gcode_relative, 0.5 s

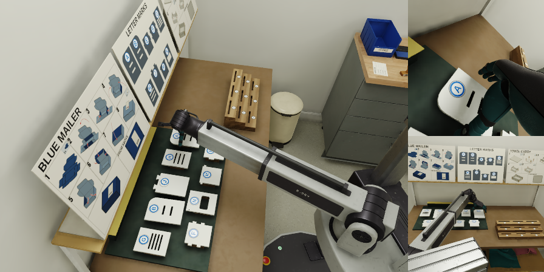R 561 -601 60, 0 0 -100, -34 -94 0, 93, tips 15 -22 116, 21 111 115, 4 112 118, -12 112 115, -28 108 94. Base. Camera 676 371 1139, -14 -65 -75, -98 18 3

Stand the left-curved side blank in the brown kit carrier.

G91 G1 X-1.9 Y-0.5 Z-12.4 A0.5 B0.2 C-0.5 S93.1
M100 (thumb) -0.2 4.9 2.3
M100 (index) -0.1 -1.9 1.3
M100 (middle) 0.0 -0.2 1.1
M100 (ring) 0.0 -1.4 1.5
M100 (little) 0.0 -2.0 1.4
